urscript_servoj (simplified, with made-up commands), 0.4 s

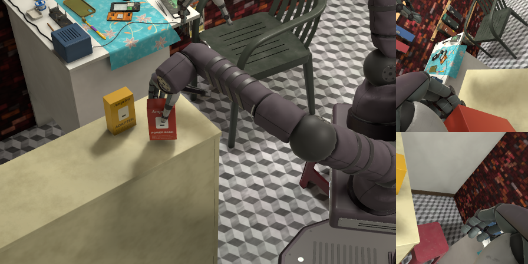R joints -15 4 6 103 -39 49 34, 583 -192 215, 0 0 -100, 100 0 0, 114, tips 15 -24 137, 21 109 141, 4 109 141, -13 110 136, -28 111 118. L joints 29 37 65 88 -32 54 -52, 656 97 112, 25 4 -97, -13 99 0, 35, tips 16 -14 139, 21 -64 141, 4 -64 140, -13 -64 135, -28 -62 121. Torso joints 493. Camera 350 1376 1319, 12 -70 -70, -99 -15 -1
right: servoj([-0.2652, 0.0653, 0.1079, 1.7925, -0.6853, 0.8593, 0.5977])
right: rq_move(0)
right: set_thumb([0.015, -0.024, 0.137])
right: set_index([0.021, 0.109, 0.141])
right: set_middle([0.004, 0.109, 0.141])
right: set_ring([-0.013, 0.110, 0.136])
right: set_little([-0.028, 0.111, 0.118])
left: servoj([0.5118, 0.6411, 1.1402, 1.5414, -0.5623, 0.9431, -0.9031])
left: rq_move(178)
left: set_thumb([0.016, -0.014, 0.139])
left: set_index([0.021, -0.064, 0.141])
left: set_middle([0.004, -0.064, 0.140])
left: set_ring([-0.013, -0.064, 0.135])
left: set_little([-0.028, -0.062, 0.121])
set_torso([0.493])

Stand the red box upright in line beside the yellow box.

left: servoj([0.1671, 0.5779, 0.8141, 1.6159, -0.7994, 0.7067, -0.2870])
left: rq_move(211)
left: set_thumb([0.015, -0.030, 0.137])
left: set_index([0.021, -0.055, 0.138])
left: set_middle([0.004, -0.059, 0.139])
left: set_little([-0.027, -0.060, 0.121])
